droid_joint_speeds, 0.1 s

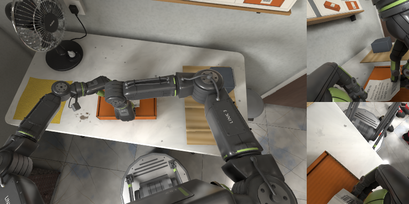R joints 76 10 -90 89 79 -91 -89, 442 -3 99, 54 -17 -82, -81 14 -57, 0, tips 15 41 125, 23 54 125, 6 52 125, -10 42 57, -22 41 52. L joints 65 34 -81 67 140 -51 -64, 522 48 106, -20 -49 -85, -35 84 -41, 0, tips 16 -42 123, 24 -50 126, 6 -49 124, -10 -41 61, -22 -40 55. Torso joints 393. Base. Camera 183 -19 809, 33 -12 -94, -30 -95 1

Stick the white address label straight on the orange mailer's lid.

[0.00, 0.00, 0.00, 0.00, 0.00, 0.00, 0.00, 1.00, 0.000, 0.000, 0.000, 0.000, 0.000, 0.000, 0.000, 0.000, 0.000, 0.000, 0.000, 0.000, 0.000, 0.000, 0.000, -0.01, 0.01, 0.00, 0.04, -0.01, 0.02, 0.01, 1.00, 0.000, 0.000, 0.000, 0.000, 0.000, 0.000, 0.000, 0.000, 0.000, 0.000, 0.000, 0.000, 0.000, 0.000, 0.000, 0.000, 0.000, 0.000, 0.00]
